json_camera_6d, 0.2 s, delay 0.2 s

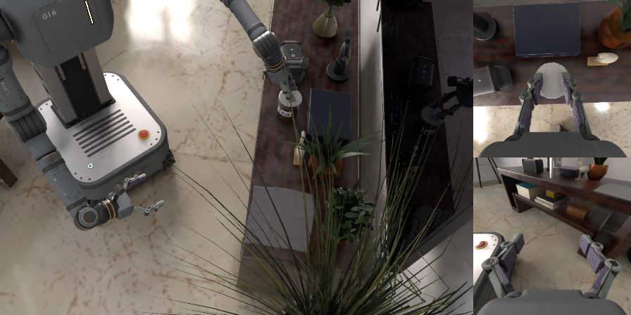R -268 104 1517, 77 -34 54, 58 73 -37, 100. L 181 -216 1552, 42 50 76, -14 86 -48, 36. Camera 1810, 4 -48 -88
{"right": {"position": [-0.268, 0.104, 1.517], "rotation": [0.267, -0.596, -0.757, 0.579, 0.727, -0.369], "gripper": 0.100}, "left": {"position": [0.181, -0.216, 1.552], "rotation": [0.898, -0.091, -0.430, -0.144, 0.863, -0.484], "gripper": 0.036}}

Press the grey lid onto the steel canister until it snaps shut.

{"right": {"position": [-0.268, 0.104, 1.517], "rotation": [0.265, -0.598, -0.757, 0.580, 0.726, -0.370], "gripper": 0.100}, "left": {"position": [0.181, -0.211, 1.560], "rotation": [0.898, -0.091, -0.431, -0.144, 0.864, -0.483], "gripper": 0.036}}
